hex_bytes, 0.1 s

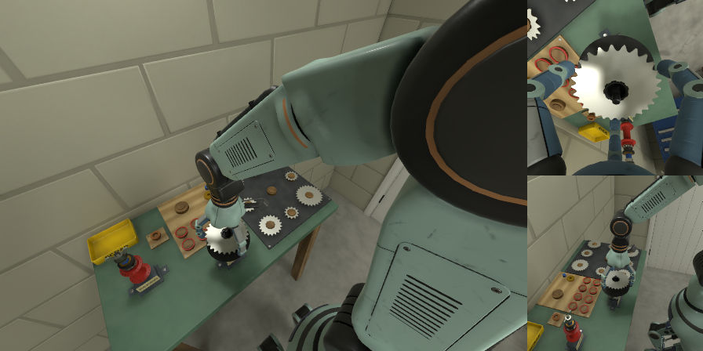R -100 500 275, -9 100 -1, -37 -4 -93, 114, tips 0 -63 146, 57 33 146, -57 33 146. Base. Camera 645, 0 71 70, 100 0 0

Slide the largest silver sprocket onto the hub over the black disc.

80180D8068208508034DE800800800800800800800800800800800800
